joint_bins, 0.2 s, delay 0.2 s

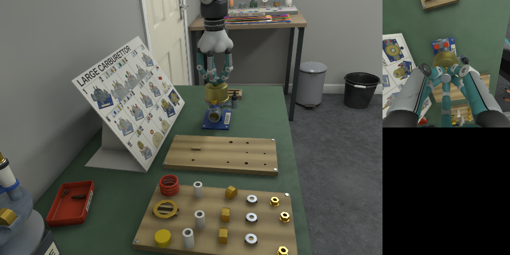R joints 16 39 82 0 59 -148, 655 -171 152, 0 0 -100, -66 75 0, 19, tips 0 -18 146, 16 -6 147, 10 14 146, -10 14 147, -18 -5 147. Torso joints 704. Base. Camera 298 614 492, 44 -74 -51, -88 -47 -7

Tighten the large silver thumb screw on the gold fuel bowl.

128 127 129 129 127 204 4 128 128 128 128 128 128 128 128 128 128 128 128 127 128 129 128 128 128 128
